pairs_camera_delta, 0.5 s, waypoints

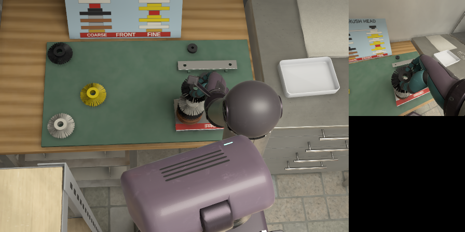R 70 -89 1312, -49 7 87, 55 -75 36, 22, tips 16 21 124, 15 72 125, 6 45 64, -10 43 57, -22 42 52. Base. Camera 1411, 8 -39 -92

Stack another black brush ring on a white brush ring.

position x=-3 y=+20 z=+47 grip=-15 thumb thumb_x=+1 thumb_y=+8 thumb_z=-1 index index_x=+1 index_y=-7 index_z=-1 middle middle_x=+0 middle_y=+0 middle_z=+0 ring ring_x=-1 ring_y=+0 ring_z=-1 little little_x=+1 little_y=-1 little_z=+0 | base forward=+0 left=+0 turn_left=+0.0
